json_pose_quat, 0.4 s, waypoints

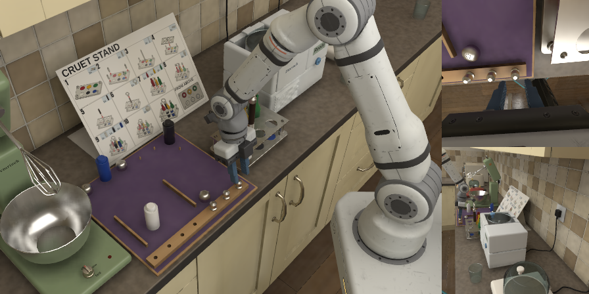R 399 -195 75, -15 14 -98, -66 -75 0, 32. Base. Camera 450 650 1011, 0 -71 -70, -100 -1 1
{"arm": {"position": [0.399, -0.195, 0.075], "rotation": [0.037, -0.930, 0.353, 0.095], "gripper": 0.032}, "base": [0.000, 0.000, 0.000]}

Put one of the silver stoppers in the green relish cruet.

{"arm": {"position": [0.399, -0.196, 0.040], "rotation": [0.036, -0.930, 0.353, 0.099]}}
